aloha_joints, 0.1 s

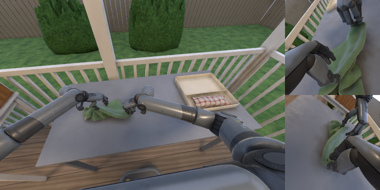R joints 35 37 -58 106 54 -54 -9, 493 20 868, 0 1 -100, 32 95 1, 2, tips 16 36 124, 24 53 126, 6 56 125, -13 47 121. L joints 28 60 -43 102 77 -49 -23, 563 209 881, -1 -1 -100, -56 83 0, 40, tips 16 -19 123, 26 -75 124, 6 -75 125, -15 -75 121. Torso joints 725. Base. Head -8 50. Camera 127 -11 1476, 64 -9 -77, -14 -99 0
[0.490, 1.043, -0.748, 1.782, 1.346, -0.850, -0.398, 0.41, 0.016, -0.019, 0.123, 0.026, -0.075, 0.124, 0.006, -0.075, 0.125, -0.015, -0.075, 0.121, 0.603, 0.644, -1.006, 1.856, 0.940, -0.941, -0.150, 0.02, 0.016, 0.036, 0.124, 0.024, 0.053, 0.126, 0.006, 0.056, 0.125, -0.013, 0.047, 0.121, 0.725, 0.000, 0.000, 0.000, -0.141, 0.873]

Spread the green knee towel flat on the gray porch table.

[0.558, 0.965, -0.774, 1.685, 1.366, -0.873, -0.469, 0.41, 0.016, -0.019, 0.123, 0.026, -0.075, 0.124, 0.006, -0.075, 0.125, -0.015, -0.074, 0.121, 0.563, 0.715, -0.987, 1.928, 0.967, -0.942, -0.170, 0.00, 0.023, 0.078, 0.101, 0.022, 0.026, 0.112, 0.006, 0.043, 0.119, -0.013, 0.047, 0.121, 0.725, 0.000, 0.000, 0.000, -0.140, 0.873]
